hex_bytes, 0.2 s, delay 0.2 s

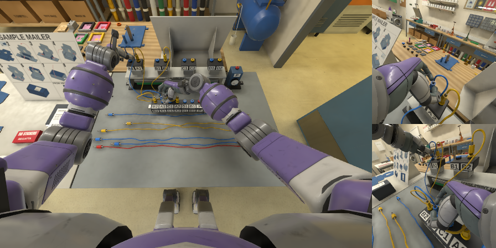R -127 494 389, -64 69 -35, -48 0 88, 9, tips 17 30 106, 18 64 108, 6 44 74, -10 40 66. L -274 382 566, 42 67 62, 83 0 -56, 8, tips 18 -30 106, 18 -64 108, 7 -44 74, -10 -40 66. Base. Head 0 63. Camera 559, 0 89 45, 100 0 0

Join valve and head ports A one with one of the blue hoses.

7F780C814800800800F848008008008008008008008008008008008007F1803810800800800F77800800800800800800800800800800800800800800800800800
